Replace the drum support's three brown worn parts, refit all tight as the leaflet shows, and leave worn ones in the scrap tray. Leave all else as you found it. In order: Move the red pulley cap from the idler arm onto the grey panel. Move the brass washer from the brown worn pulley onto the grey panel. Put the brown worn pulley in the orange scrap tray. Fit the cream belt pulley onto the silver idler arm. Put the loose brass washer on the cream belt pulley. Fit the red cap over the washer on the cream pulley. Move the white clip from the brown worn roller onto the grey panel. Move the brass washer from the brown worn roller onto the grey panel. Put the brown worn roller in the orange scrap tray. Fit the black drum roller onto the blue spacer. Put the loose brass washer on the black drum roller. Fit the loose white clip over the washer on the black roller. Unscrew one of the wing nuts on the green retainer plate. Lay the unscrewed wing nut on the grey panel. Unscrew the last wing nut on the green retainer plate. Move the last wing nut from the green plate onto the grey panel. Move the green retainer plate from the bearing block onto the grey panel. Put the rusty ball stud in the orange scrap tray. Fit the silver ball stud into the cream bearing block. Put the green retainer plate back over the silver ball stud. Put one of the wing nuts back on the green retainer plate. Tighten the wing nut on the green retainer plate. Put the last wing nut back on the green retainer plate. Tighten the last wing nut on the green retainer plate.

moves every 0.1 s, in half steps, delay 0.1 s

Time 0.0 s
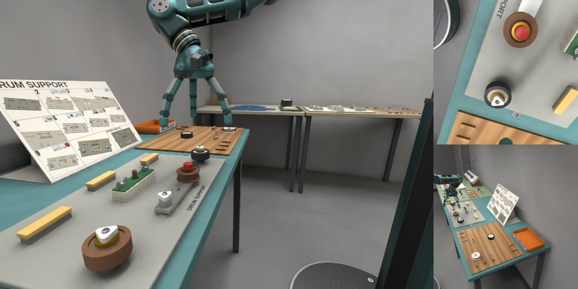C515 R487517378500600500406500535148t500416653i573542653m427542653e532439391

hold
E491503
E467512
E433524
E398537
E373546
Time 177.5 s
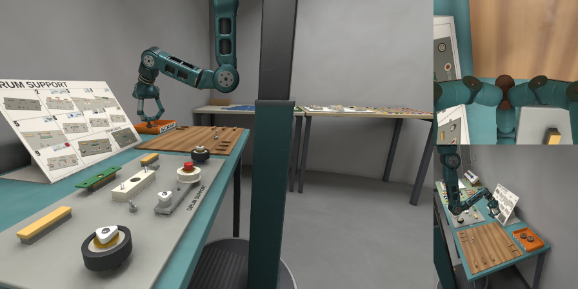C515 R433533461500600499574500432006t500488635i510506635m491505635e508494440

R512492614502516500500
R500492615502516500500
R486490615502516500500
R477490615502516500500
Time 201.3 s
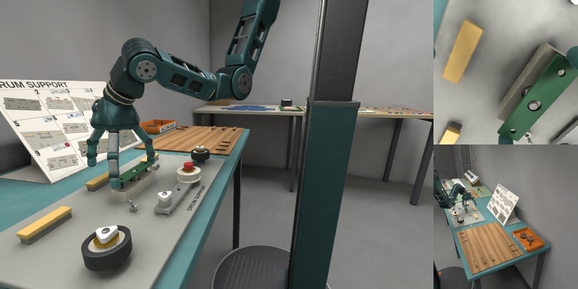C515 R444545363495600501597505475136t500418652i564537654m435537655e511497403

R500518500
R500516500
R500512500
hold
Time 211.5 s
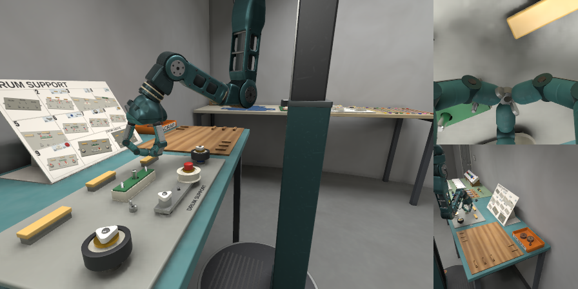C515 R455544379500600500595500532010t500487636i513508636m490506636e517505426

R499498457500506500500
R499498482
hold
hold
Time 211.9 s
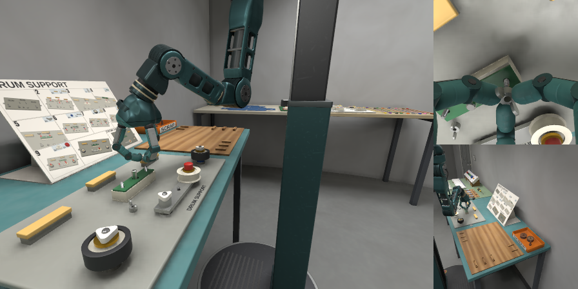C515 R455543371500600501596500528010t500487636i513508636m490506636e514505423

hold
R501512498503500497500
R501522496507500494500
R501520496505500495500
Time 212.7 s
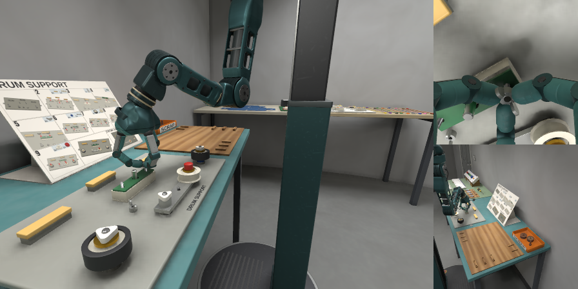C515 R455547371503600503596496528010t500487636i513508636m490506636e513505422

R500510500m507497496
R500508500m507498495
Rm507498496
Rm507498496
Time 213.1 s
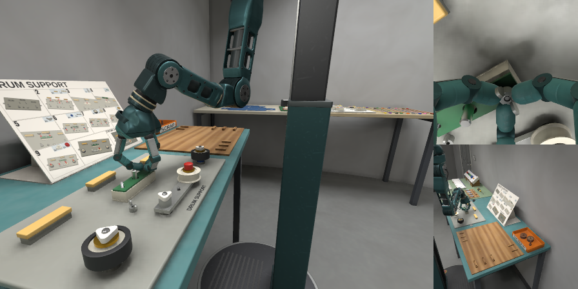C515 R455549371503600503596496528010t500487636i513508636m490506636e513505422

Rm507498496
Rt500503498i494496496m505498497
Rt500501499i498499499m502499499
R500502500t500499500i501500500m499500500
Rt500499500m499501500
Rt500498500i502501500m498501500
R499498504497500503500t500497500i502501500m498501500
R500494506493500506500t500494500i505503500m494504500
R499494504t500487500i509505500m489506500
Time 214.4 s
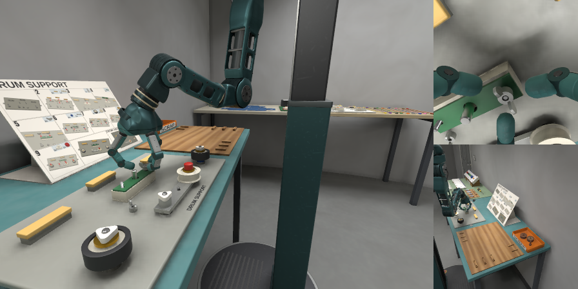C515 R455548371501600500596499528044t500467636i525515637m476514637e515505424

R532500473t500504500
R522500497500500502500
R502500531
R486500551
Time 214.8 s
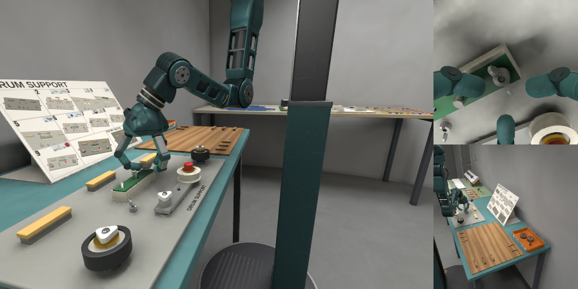C515 R459548371500600500596500528042t500470636i525515637m475515637e517505425

R481500548
R472500519
R465500484
R462500462
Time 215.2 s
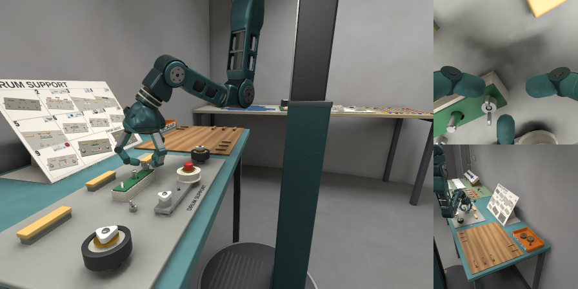C515 R453548375500600500596500528042t500470636i525515637m475515637e516505425

R469500458
R497500464
R530500478
R550500487
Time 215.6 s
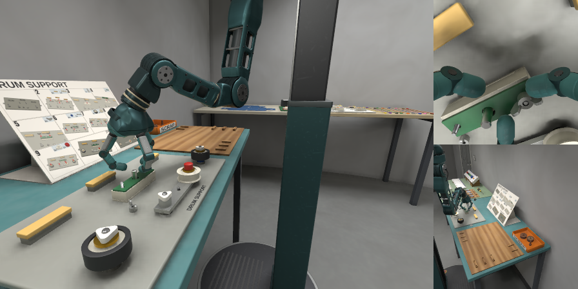C515 R452548368500600501596500528042t500470636i525515637m474515637e513504421

R552500495
R533500514
R505500538
R488500550
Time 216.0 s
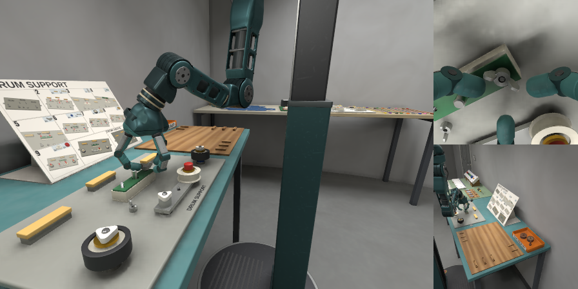C515 R459548371499600500596501528043t500470636i526515637m474515637e517505425

R479502549
R470500522
R466500488t500501500
R462500464
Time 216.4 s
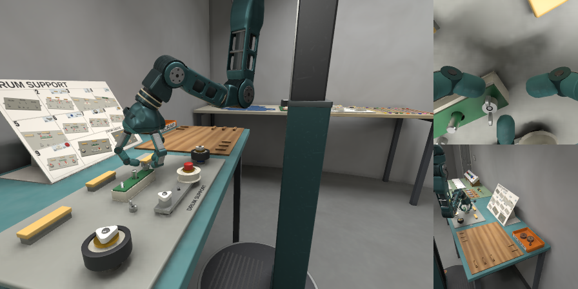C515 R453548375500600500596500528042t500470636i526515637m474515637e516505425

R468500456
R495500462
R529500476
R551500489
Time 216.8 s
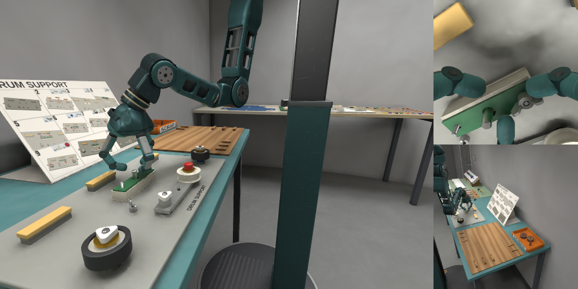C515 R452548368500600501596500528042t500471636i526515637m474515637e513504421

R553498497
R535500516
R507500535
R486502549
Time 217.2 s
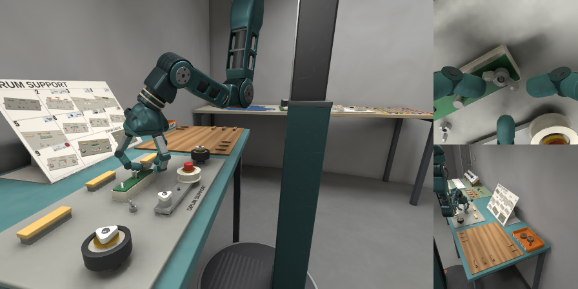C515 R459548371499600500596501528042t500471637i526515637m474515637e517505425

R477502549
R471500524
R466500488
R462500464
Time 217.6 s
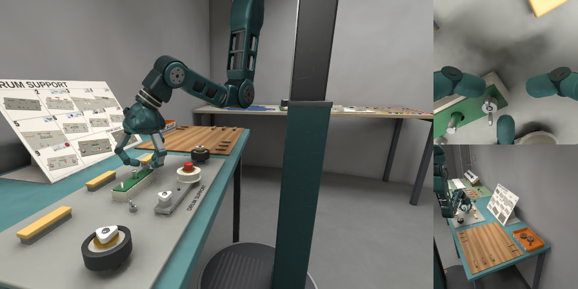C515 R453548375500600500596500528042t500471637i526515637m474515637e516505425

R468500456
R495500464
R525500477
R529500493
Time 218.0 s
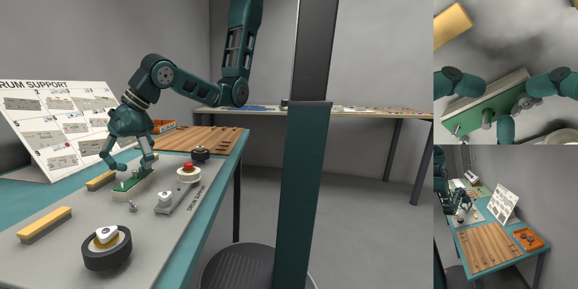C515 R452548368500600501596500528042t500471637i526515637m474515637e513504421

R516498500
hold
hold
hold
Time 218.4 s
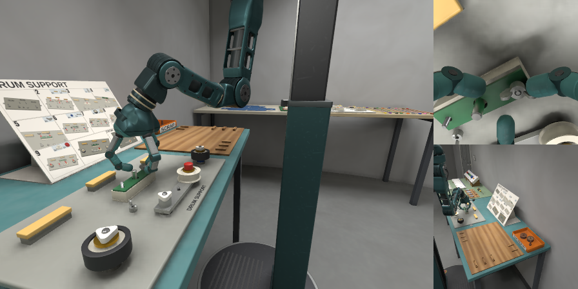C515 R454548368500600500596500528042t500471637i526515637m474515637e514505421

Ri499499499
R504500499
R523500494
R538500495
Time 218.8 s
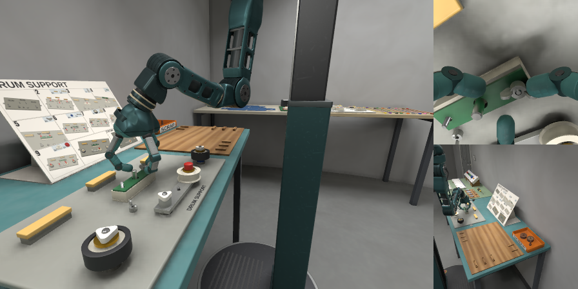C515 R455548368500600500596500528042t500471637i526515636m474515637e514505422

R528500513
R505500538
R489500552
R479500549
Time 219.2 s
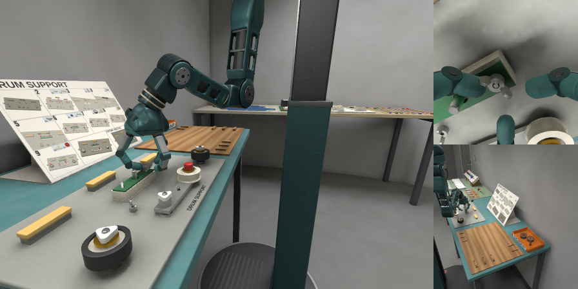C515 R458548373500600500596500528042t500470637i525514636m474515637e518506426

R470500522
R466500486
R462500462
R466500457
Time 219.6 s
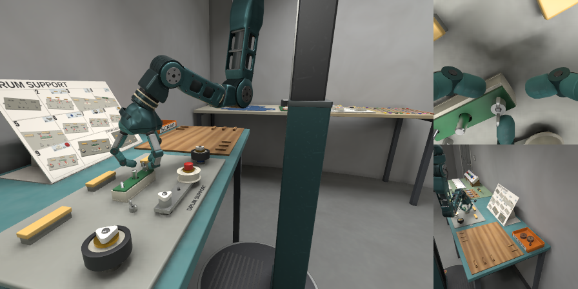C515 R451548372500600500596500528042t500471637i525514636m474515637e514505423

R496500466
R530500478
R552500487
R554498495
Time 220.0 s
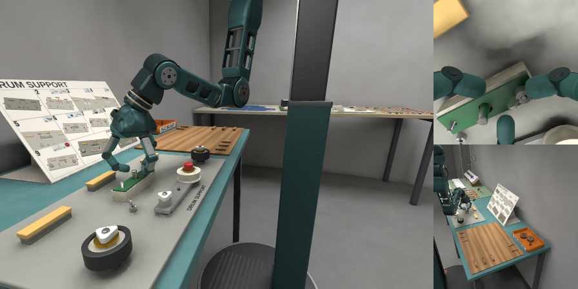C515 R455548368500600500596500528042t500471637i525515636m474515637e514505422

R533500516
R505500538
R486502549
R479502549
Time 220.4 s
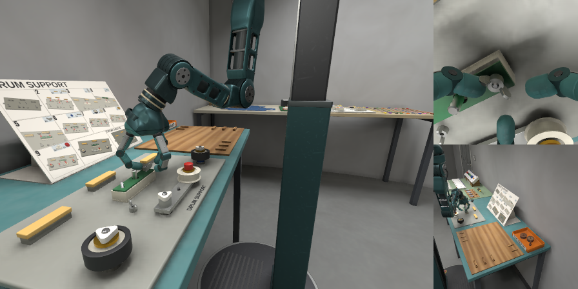C515 R458548373500600500596500528042t500471637i525514636m474515637e518506426

R470500522
R466500488
R462500464
R468500456
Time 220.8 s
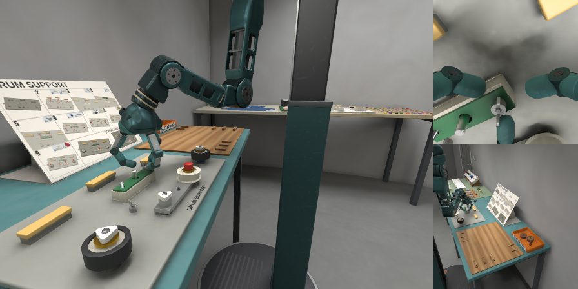C515 R452549373500600500596500528042t500471637i525514636m474515637e514505423

R495500462
R529500476
R551500489
R553498497
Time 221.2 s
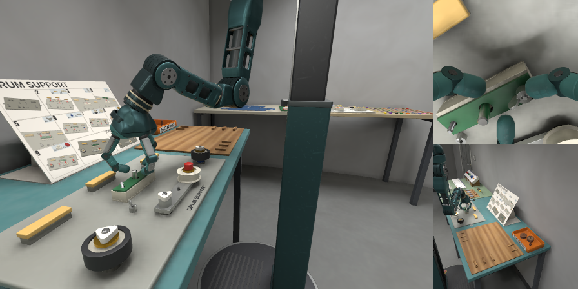C515 R454549368500600500596500528042t500471637i525515636m474515637e514505422

R535500516
R507500535
R486502549
R477502549
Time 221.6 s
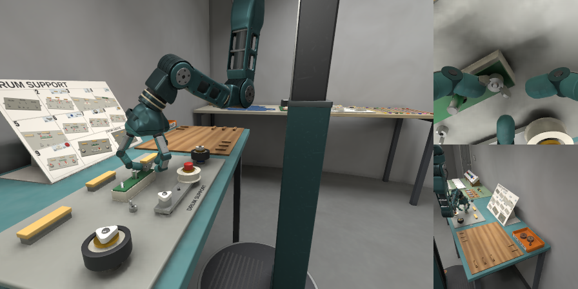C515 R458549373500600500596500528042t500471637i525514636m474515637e518506426

R471500524
R466500488
R462498462
R468500456
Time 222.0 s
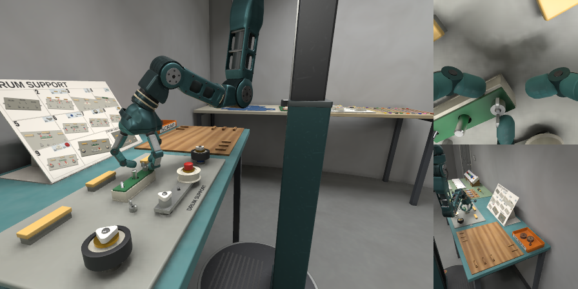C515 R452549373500600500596500528042t500471637i525514636m474515637e514505423

R495500464
R530500478
R550500487
R554500495
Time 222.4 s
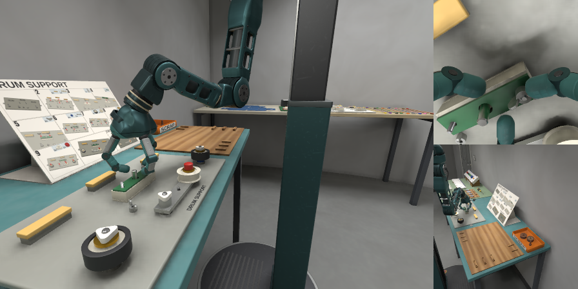C515 R454549368500600500596500528042t500471637i525515636m474515637e514505422

R534500514
R505500536
R486500549
R479502549
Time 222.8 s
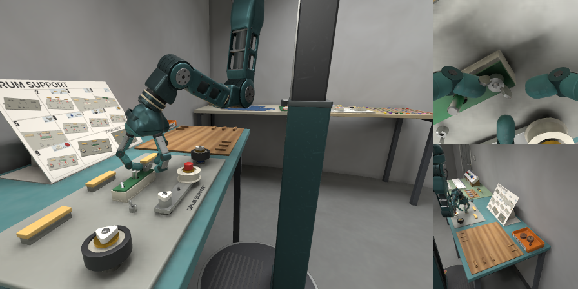C515 R458549373500600500596500528042t500471637i525514636m474515637e518506426

R471500524
R467500490
R462498464
R468500456
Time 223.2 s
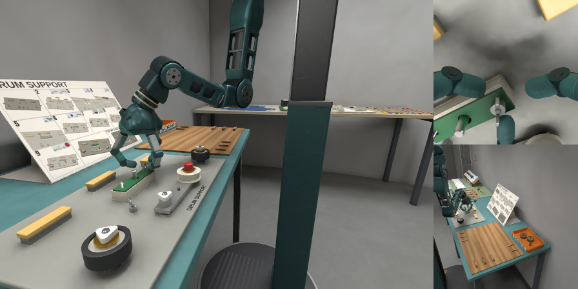C515 R452549374500600500596500528042t500471637i525514636m474515637e514505424

R495500462
R525500477
R529500491
hold
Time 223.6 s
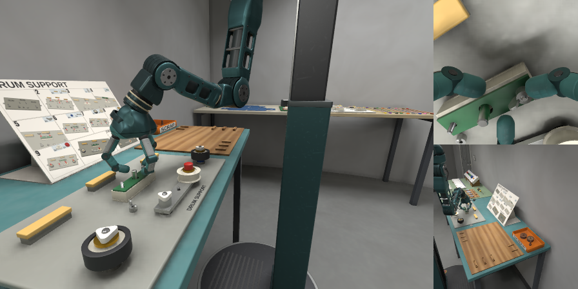C515 R453549368500600500596500528042t500471637i525515636m474515637e513505421

R506500500
hold
Ri500500501
hold
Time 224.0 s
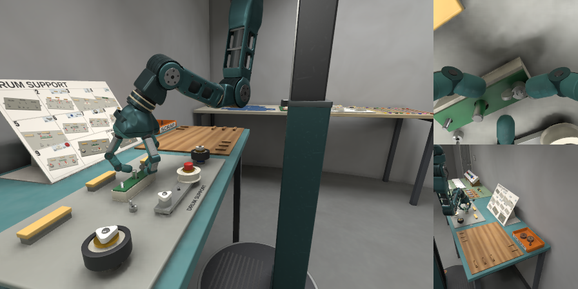C515 R453549368500600500596500528042t500471637i526515636m474515637e513505421

R506500500
R524500496
R540500496
R528500513i500500499
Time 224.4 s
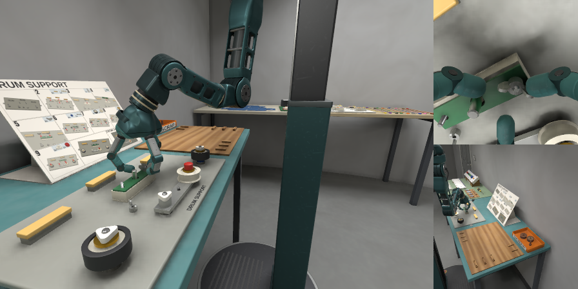C515 R459549367500600500596500528042t500471637i526515637m474515637e515505423

R505500538
R487500553i500500499
R480502551
R470502522
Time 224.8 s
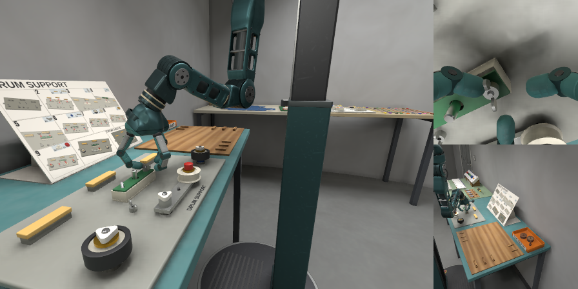C515 R457549376500600500596500528042t500470637i526515636m474515637e518506427

R466500486
R462498462
R468500456
R495500464
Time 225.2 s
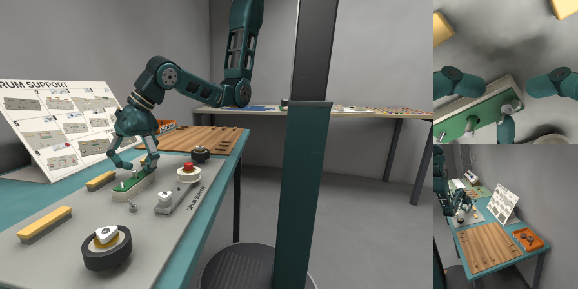C515 R450549371500600500596500528042t500471637i526515636m474515637e512504422

R529500476
R550500487
R552498495
R533500516
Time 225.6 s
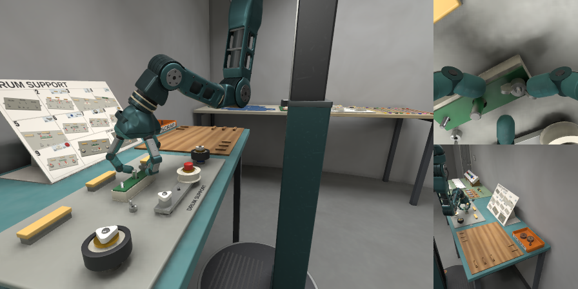C515 R457549368500600500596500528043t500471637i526515636m474515637e515505423

R505500536i499499500
R486500551
R479500549
R471500524
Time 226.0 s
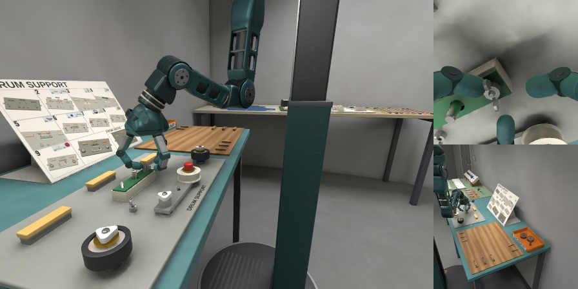C515 R457549375500600500596500528042t500470637i525515636m474515637e518506427

R466500488
R462500464
R468500454
R492498461
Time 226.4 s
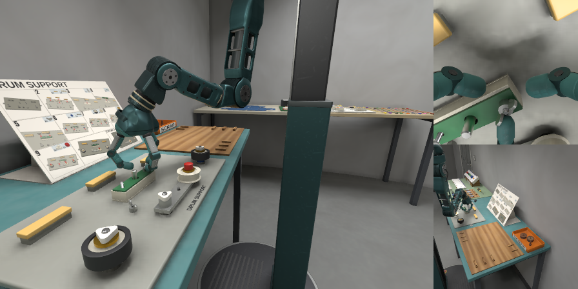C515 R451549371500600500596500528043t500471637i525515636m473516637e513505422

R520500474
R527500491
R520500497
hold
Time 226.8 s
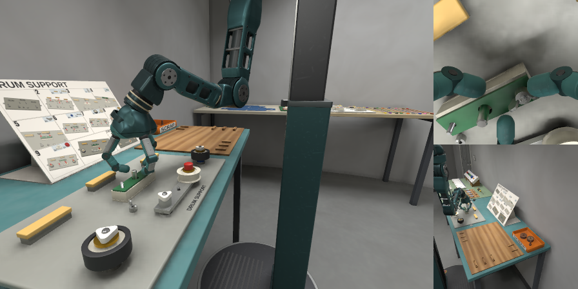C515 R452549369499600500596501529043t500471637i526515637m474515637e513505421

hold
R513502495
Ri498499499
R514500498t500503500i496498499m503499500
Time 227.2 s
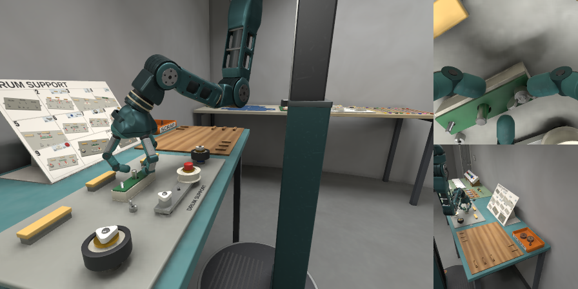C515 R452549368499600500596500529043t500471637i527515637m474515637e513505421

R517500510t500505500i495497499m504497500
R519496520
R518480516t500500499i498499499m502499499
R510462499500506500500t500501498i496497497m504498497
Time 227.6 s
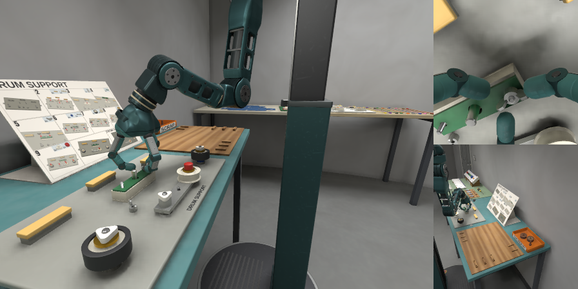C515 R455546371500600500596500528034t500475636i523513636m478512636e515505423

R505464472500516500500t500504497i493496496m507496496
R505476445500530500500
R506488426500538500500t500498502i502501502m498501502
R509494421500540500500t500498502i504502503
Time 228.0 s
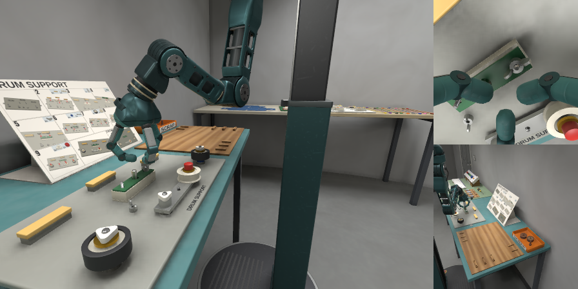C515 R456542362500600500599500511024t500478634i517510633m484509633e511503415

R511500421500540500500t500498502
R511506423500540500500
R510514425500538500500
R509522430500534500500
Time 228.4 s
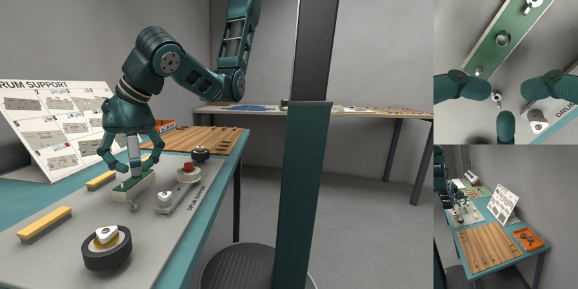C515 R458543346500600500598500483031t500476636i521512636m479512636e506497400

R508530449500526498500
R505534470500516498500
R503524489
R501508498
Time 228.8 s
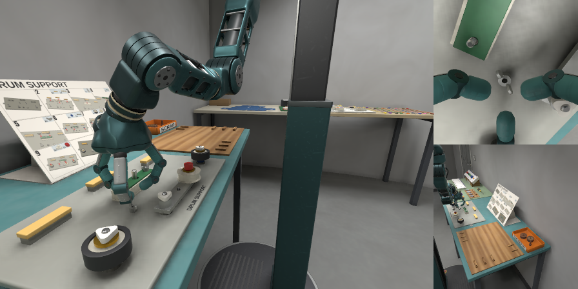C515 R459549338501600501595500470031t500476636i521512636m479512636e504493392

hold
hold
R498512500
R499524502500498500500
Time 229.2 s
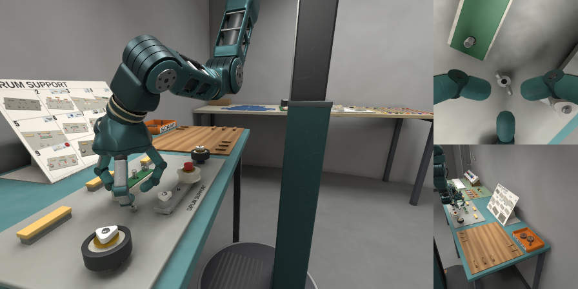C515 R459550338500600500595500470031t500476636i521512636m479512636e504493392

R500530502
R500530502
R500524500
R500520500
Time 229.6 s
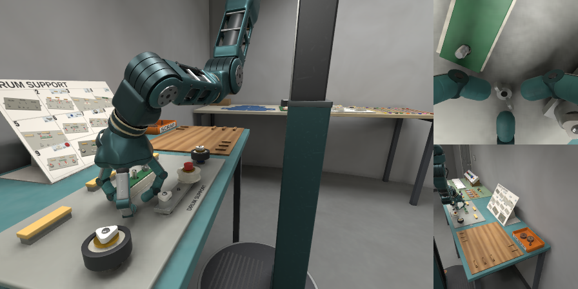C515 R459556338501600500596500471031t500476636i521512636m479512636e504493392

hold
R500504500
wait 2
Rt500505500i496498500m504498500
hold
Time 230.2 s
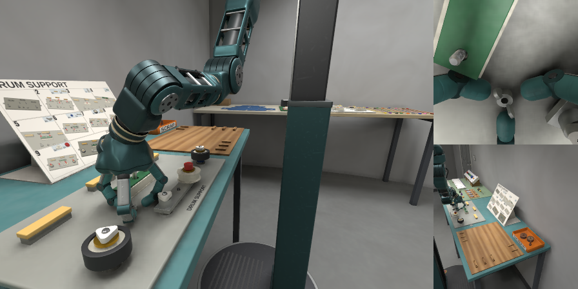C515 R459557338500600500596500471030t500477636i521512636m480512636e504493392

Rt500505500m504498500
Rt500504500i496498500m504498500
Ri496498500m504498500
Rt500503500m504498500
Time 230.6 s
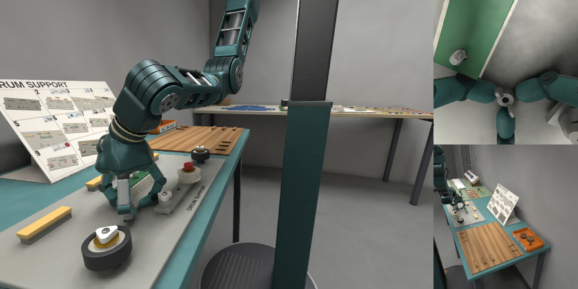C515 R459557338500600500596500471019t500483636i516509636m485509636e504493392

Rt500503500i496498500m504498500
Rt500504500i496498500m504498500
Rt500504500i501500500m504498500
Rt500504500m499500500
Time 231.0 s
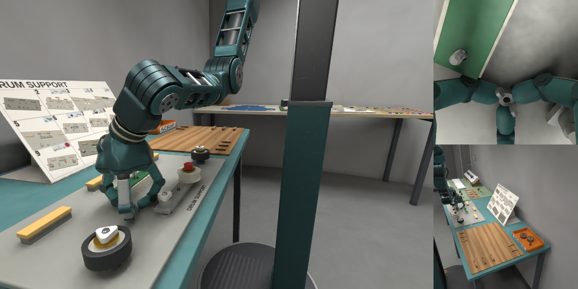C515 R459557338500600500596500471012t500486637i514508637m488507637e504493392

Rt500501499i497498498m502499498
Rt500502497i492496496m504498496
Rt500503496i490494494m508496494
Ri492495495m507496496
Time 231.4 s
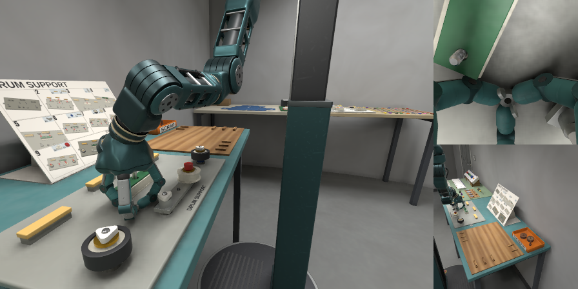C515 R459557338500600500596500471011t500487635i513508636m489506636e504493392

R500492500t500503498m506497496
R500478500i493496496
R498454500m506497496
R497430503500502500500m506497496
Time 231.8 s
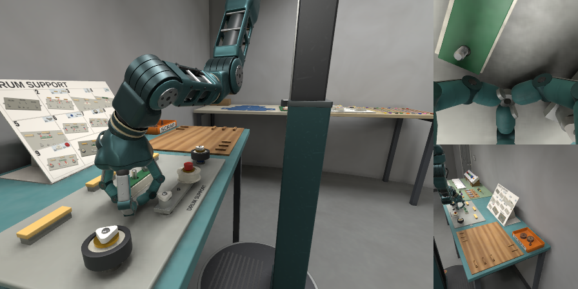C515 R459553338500600500596500471010t500487635i513508636m489506636e504493393

R489430513500512500500
R476458529500526500500
R465486540500534500500
R461498543500534500500
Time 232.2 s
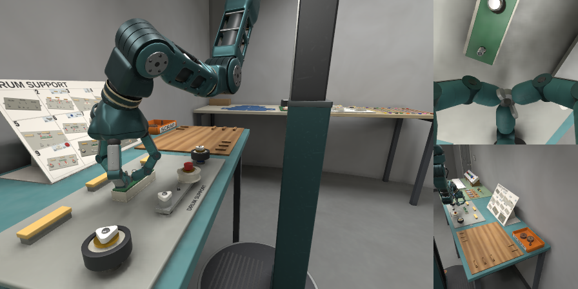C515 R455543343500600500590500457010t500487635i513508636m489506636e502493393

R466502537500530500500
R476502527500524500500
R487502516502514501500
R496502507502506501500
